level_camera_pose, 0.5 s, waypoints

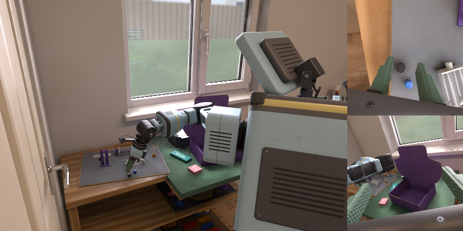R 580 305 993, -83 7 56, 56 4 83, 110. L -203 630 959, -42 91 -4, -9 0 100, 35. Base. Camera 1484, 0 36 93, 100 -1 0
R645576498417507556556504583110 L449657490458591496491500600035 B500500500

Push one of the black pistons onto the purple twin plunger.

L450665489458591496492500600035
